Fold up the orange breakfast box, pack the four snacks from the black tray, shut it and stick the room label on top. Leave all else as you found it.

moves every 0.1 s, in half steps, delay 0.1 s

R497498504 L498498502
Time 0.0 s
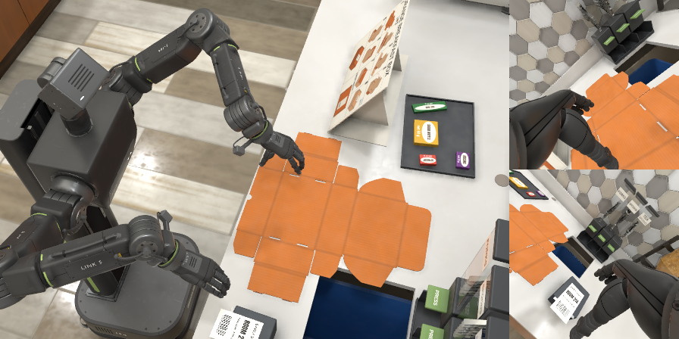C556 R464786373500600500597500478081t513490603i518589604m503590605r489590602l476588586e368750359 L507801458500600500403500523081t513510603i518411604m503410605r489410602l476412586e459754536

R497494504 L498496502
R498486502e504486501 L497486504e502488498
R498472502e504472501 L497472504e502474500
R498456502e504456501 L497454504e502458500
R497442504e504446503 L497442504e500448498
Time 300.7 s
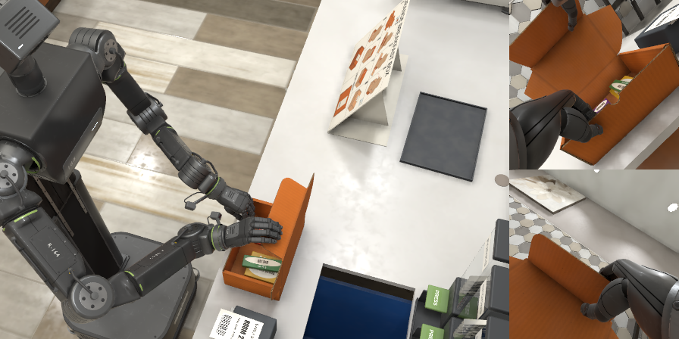C556 R501798408594534496534406498026t513520604i518558605m503559605r490559602l477561592e400782359 L482842441526596489412528538000t512465604i519456606m503456605r489457602l476456592e410818518

R428470450i500501500 Li497514494l503505498
R426470431e427462431
R429470422
R450478440
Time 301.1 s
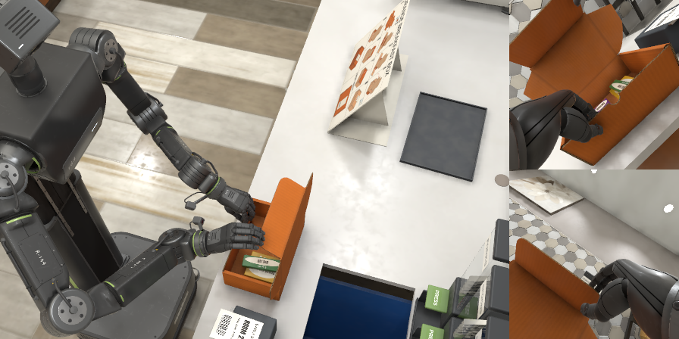C556 R490794399594534495534406498026t513520604i518559605m503559605r490559602l477561592e389777349 L482842441526596489412528538000t512466604i520456606m503456605r488457602l476456592e410818518

R474488467500500500500
hold
hold
hold
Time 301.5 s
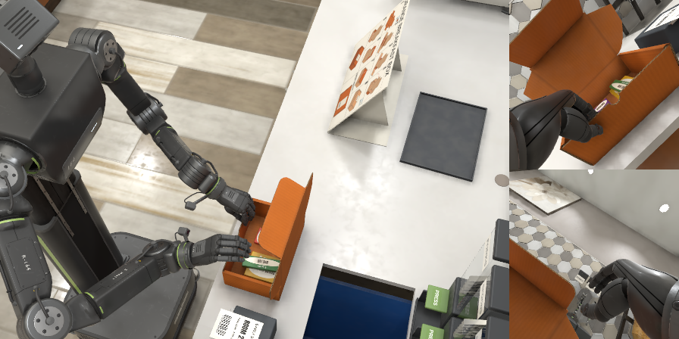C556 R485792393594534496534406498027t513520604i518559605m503559605r490559602l477561592e385775346 L482842441526596489412528538000t512466604i520456606m503456605r488457602l476456592e410818518

R512502488508498514500t500496500i500503500m500503500r500504500l500503500
R524506478518496526500t500491500i500509500m500509500r500509500l500509500 Li497515493r503510495
R534510470526494535500t500488500i500511500m500512500r500512500l500512500
R537512468529494540500
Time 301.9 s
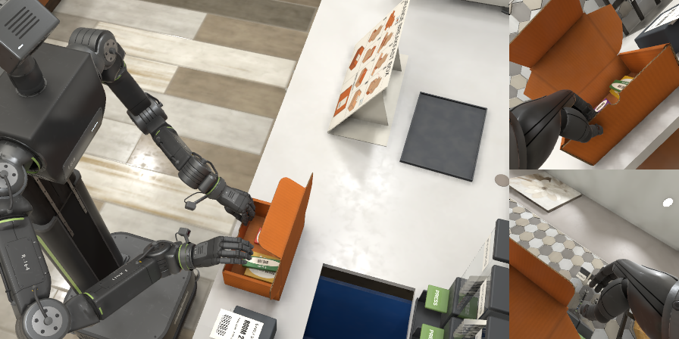C556 R486792392592540498539408495034t513516604i518563605m503563605r490563602l477565592e385774345 L482842441526596489412528538000t512466604i518455606m503456605r488457602l476456592e410818518

R537510466529494540500 Li501516492
R537510466529494542500e514458490
R539512467529494542500e516454491
R539512467529494542500e522452494 L500512502t502473486i498515493
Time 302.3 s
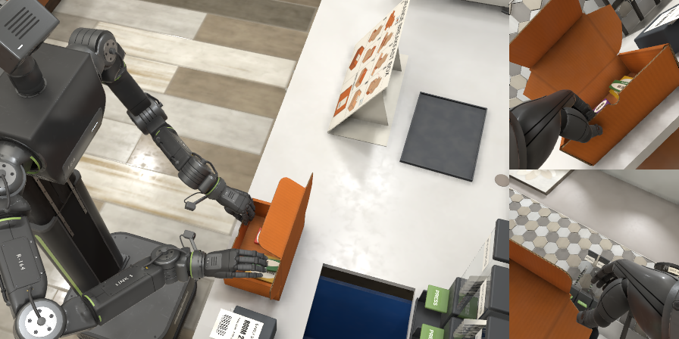C556 R493796385579561511562424481051t513508604i518570605m503571605r490572602l477574592e386767343 L482842441526596489412528538000t512466604i518456605m503456605r487457602l476456592e410818518

R539512467527496542500e525450497
R539512467527496540500e533444500
R539512467529494540500
R537512464529494540500 Li494513494m501502499r504510495
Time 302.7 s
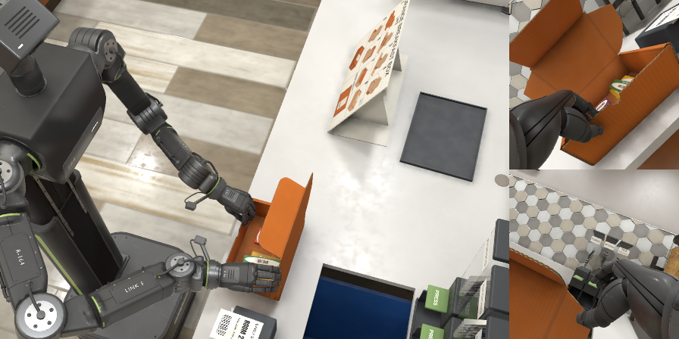C556 R499799380562575524578444473051t513508604i518571605m503572605r490572602l477574592e391758342 L482842441526596489412528538000t513466604i522456605m503456605r488458602l477456592e410818518

R537512464529494542500
R539514467529496542500
R539514467529496542500 Li494515493r500508495
R542508463527496538500
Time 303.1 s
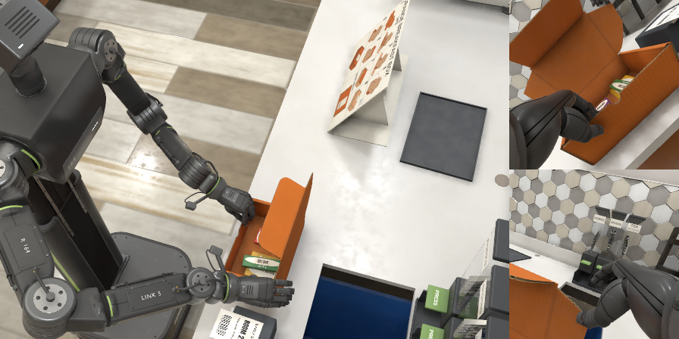C556 R505803376541582540590470469051t513508604i518571605m503572605r490572602l477574592e402743347 L482842441526596489412528538000t513466604i522456605m504456605r492457602l477456592e410818518

R540500461522498533500e590420582
R534500462517500528500e569470566 Lr500508495l503505497
R523524476513500527500e552514550
R518556493510500522500e543550541
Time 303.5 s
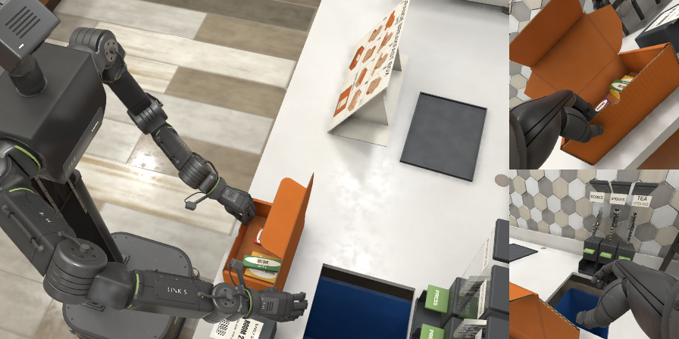C556 R511803370526581552594491468051t513507604i518571605m503572605r490572602l477574592e414734358 L482842441526596489412528538000t513466604i520456606m504456605r489457602l477456592e410818518

R514576511507500516500
R512584523
R511582529
R509574530 Lt502472486i496516492l503504498
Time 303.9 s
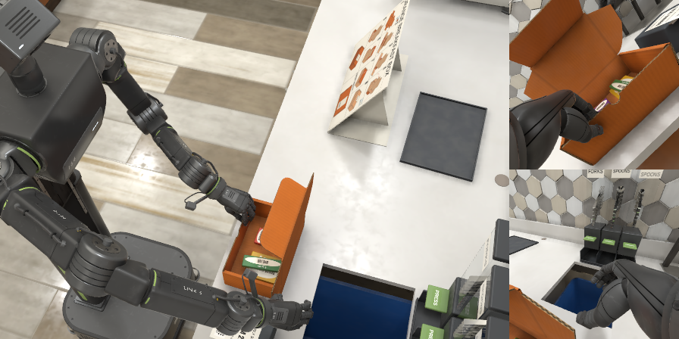C556 R513815371518581556595500468051t513507604i518571605m503572605r490572602l477574592e419745364 L482842441525596489412528538000t512466604i520456606m504456605r488457601l477456591e410818518

R505558525
R503534517
hold
hold
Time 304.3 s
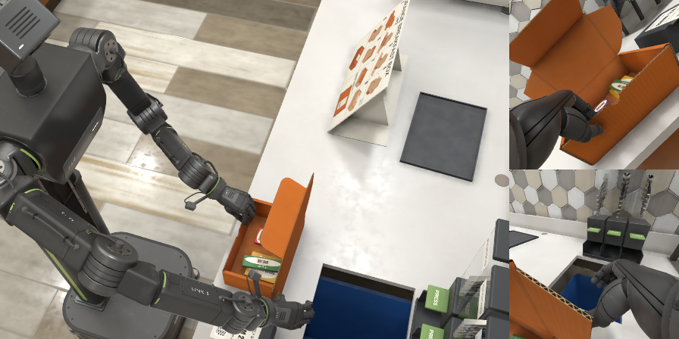C556 R514824375518581556595500468051t513507604i518571605m503572605r490572602l477574592e421752367 L482842441525596489412528538000t512466604i518456606m504455605r488457601l477456591e410818518

Lt502473486m500503499r503509495l502504498
R500500502
R498500502
R481500505500502500500 Lr501508495
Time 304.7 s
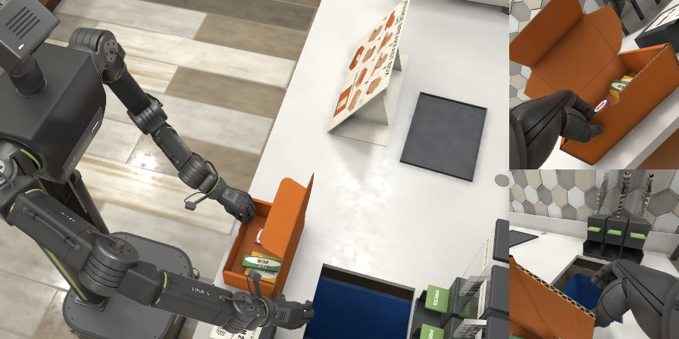C556 R514824375519581556595500468051t513507604i518571605m503572605r490572602l477574592e421752367 L482842441525596489412528538000t512466604i518456606m504455605r490457602l477455591e410818518

R460500507500504500500
R444502516500508500500
R439502523500508500500
R442502536500508500500
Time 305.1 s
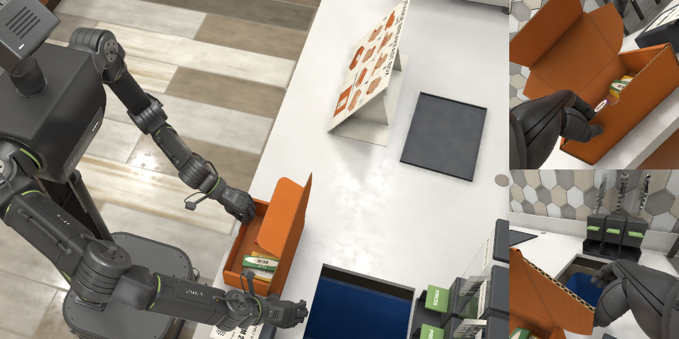C556 R508825376521581555594500465050t513508605i518571605m503572605r490572602l477574592e415747359 L482842441525596489412528538000t512465604i518456606m504455605r489457601l477455591e409818518

R451500546500506500500
R465494556500502500500
R482488562500498500500t501496500
R498478563500492500500t502495500
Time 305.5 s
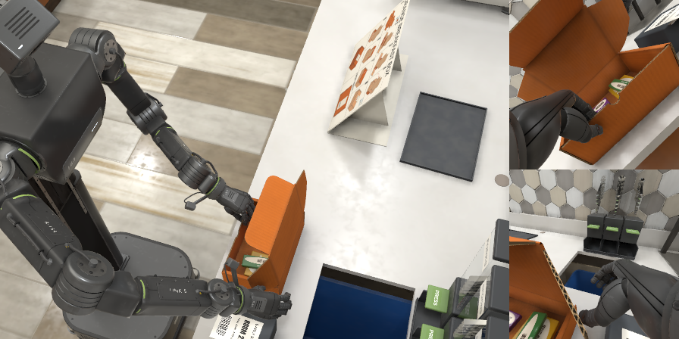C556 R501824383523581554592499462048t510511604i518571605m503572605r490572602l477574592e411745355 L482842441525596489412528538000t512465604i518456606m504455605r489457601l477455591e409818518

R511472559500490500500t504494500
R514468543502486500500 Lm500504498r502507496l502503499
R514466523502480500500t505495500
R508466491500476500500t506497500
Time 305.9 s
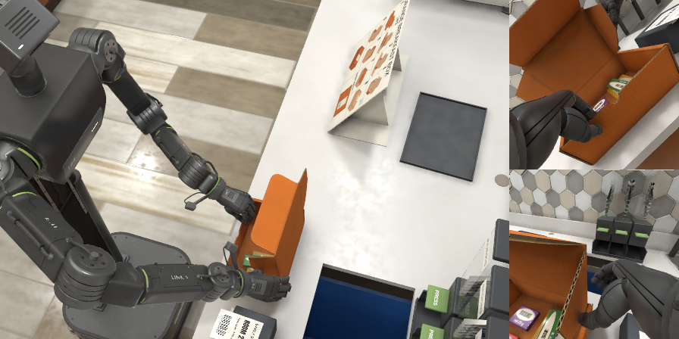C556 R502820392519581556595499468052t510506604i518571605m503572605r490572602l477574592e414741358 L482843441526596489412528538000t512465604i518455606m503455605r489457601l477456591e409818518

R504468468500474500500
R507468452500474500500t504500501
R512468449500474500500t503501501 Lt503474487i498518491r501507496l501504498
R513476462500480500500t502502501
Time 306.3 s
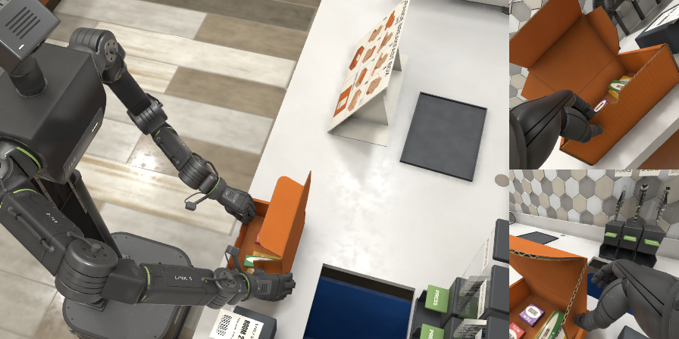C556 R503815387511581558598499482054t514504604i518571605m503572605r490572602l477574592e415738359 L482843441526596489412528538000t512465604i518455606m503455605r490456601l477455591e409818518

Rt501502500
Rt499502500
R500498500t498502499
hold
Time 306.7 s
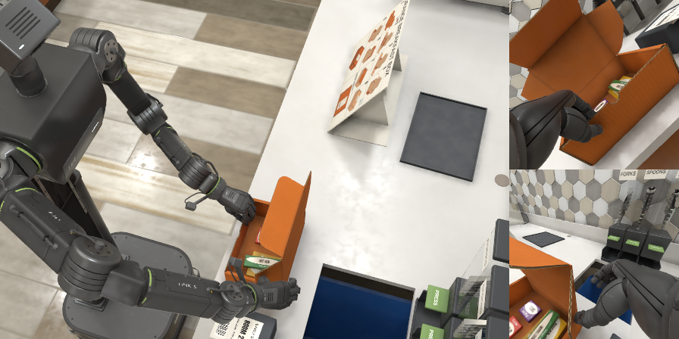C556 R504813383507581559599500489052t515507605i518571605m503572605r490572602l477574592e416738360 L482843441526596489412528538000t512465604i518455606m503455605r489456601l476456591e409818518

Rt498500500
hold
hold
L498504502t501486495i499509496m500503499r501503498l502502499
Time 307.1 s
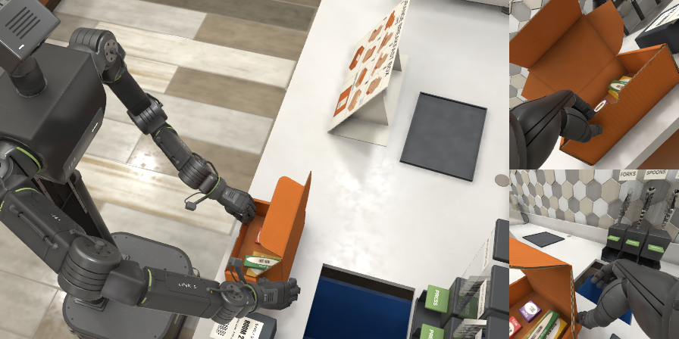C556 R504813383507581559599500489051t513507605i518571605m503572605r490572602l477574592e416738360 L482843441526596489412528538000t512465604i518455606m503455605r489456601l476456591e409818518

L498496502t500499500i500501500m500501500r500501500l500500501
Lt500501500i500499500m500499500r500499500l500499500
Lt500501500i500499500m500498500r500499500l499498500
L498498502t500502499i500498499m500498499r500498499l500498500
Lt500502500i500498500m500497500r500497500l500498500
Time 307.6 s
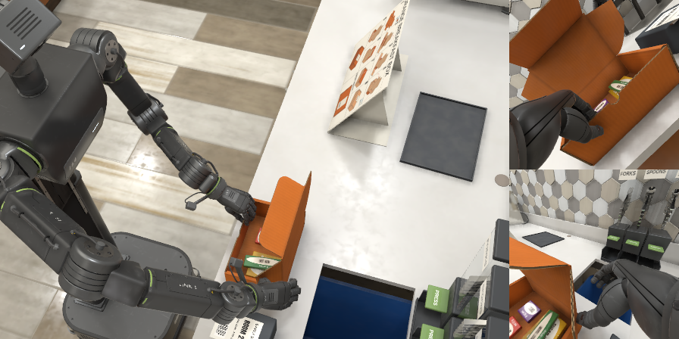C556 R505813383507581559599500489052t512507605i518571605m503572605r490572602l477574592e415738359 L482842441525596489411527538002t512467604i518453606m503453606r489454601l476453591e409818518

Lt500509500i500492499m500492500r500491500l501493500
Lt500511500i500490499m500490500r500490501l500489500
Li500492500r500491501
Ll500493500
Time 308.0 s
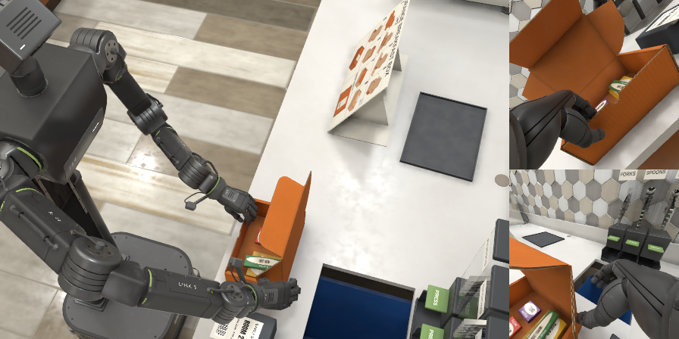C556 R504813383507581559599500489051t512507605i518571605m503572605r490572602l477574592e415738359 L482842441525596489411527537019t512476604i518444605m503445605r489445602l476445591e409818518

Rt501500500 Ll501497500
R495494495
R488486477e486498487
R483476458e483496481
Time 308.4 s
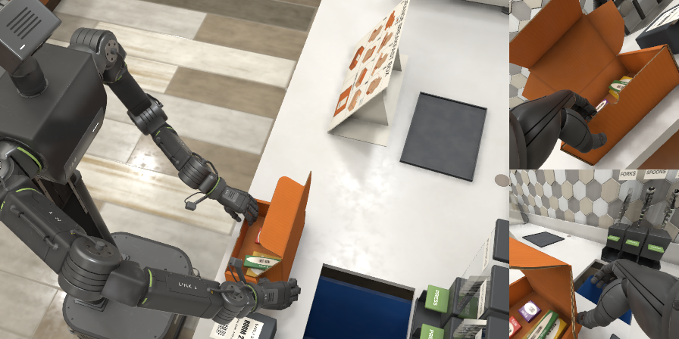C556 R504812382507581559599500489051t513507605i518571605m503572605r490572602l477574592e415738359 L482842441525596489411527537024t512479604i518442606m503442605r489442602l477440591e409818518

R481470448e474496475
R483472452
R488482469
hold
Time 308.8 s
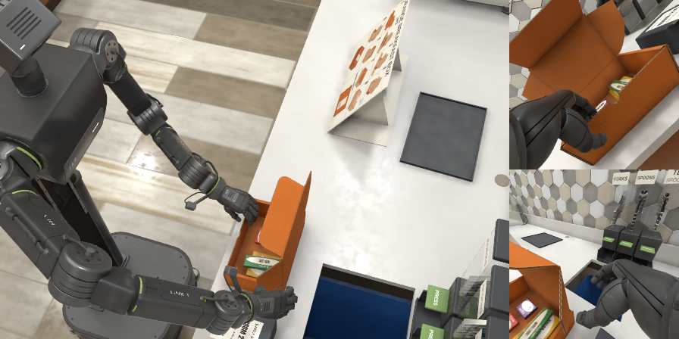C556 R502808374507581559599499489051t513507605i518571605m503572605r490572602l477574592e411737355 L482842441525596489411528537024t512479604i518442606m503442605r489442602l477440591e409818518

hold
R500498502
hold
hold
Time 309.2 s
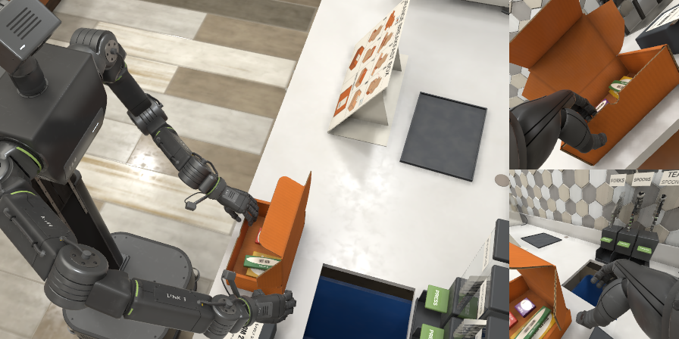C556 R501808373507581559599500489051t513507605i518571605m503572605r490572602l477574592e411737355 L482842441525596489411527537024t512479604i518442606m503442605r489442602l477440591e409818518

hold
hold
hold
R495496503
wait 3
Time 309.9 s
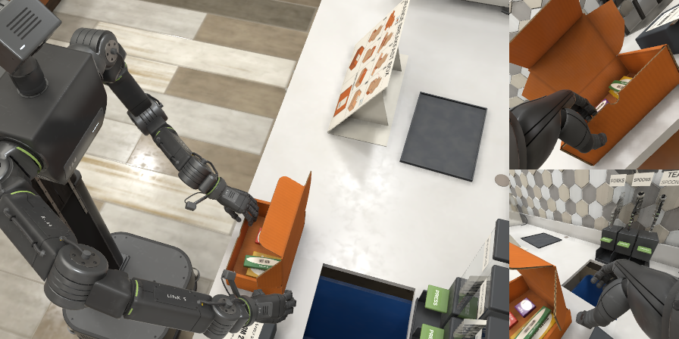C556 R501808373507581559599500489051t513507605i518571605m503572605r490572602l477574592e410736355 L482842441525596489411527537024t512479604i518442606m503442605r489442602l477440591e409818518

hold
R499498504
R506492509501502492500
R519478520502508480500
R533458531504516466500e481516482
R541434532502526456500e472518474
